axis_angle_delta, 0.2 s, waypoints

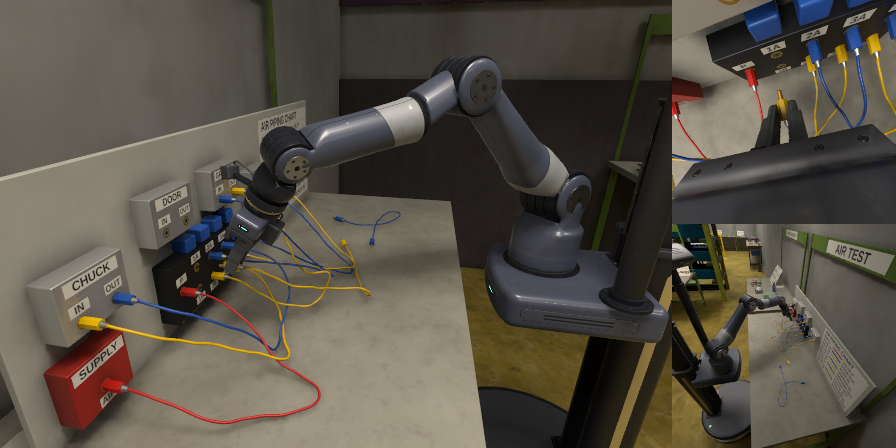R 659 363 139, 48 -1 -87, 0 -100 1, 13. Base. Camera 347 935 458, 20 -91 -37, -98 -22 0

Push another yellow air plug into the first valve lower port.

position: 2.1 0.3 -3.9; rotation: 0.38 -0.92 0.09 0.4; gripper: 0.0
base: 0.0 0.0 0.0
